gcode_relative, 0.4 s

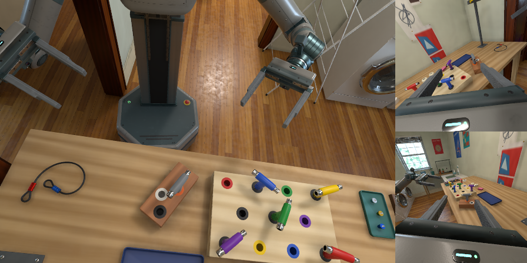R 497 -211 268, 50 84 -22, 79 -55 -27, 86. L 537 289 225, 73 -63 -26, -68 -71 -19, 120. Camera 859 -3 714, -47 17 -87, 9 99 14

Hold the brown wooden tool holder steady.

T1 G91 G1 X52.8 Y63.1 Z-32.0 A-9.9 B2.3 C-1.1 S61.7
T2 G91 G1 X51.2 Y-38.2 Z-38.2 A6.2 B11.4 C2.1 S114.0
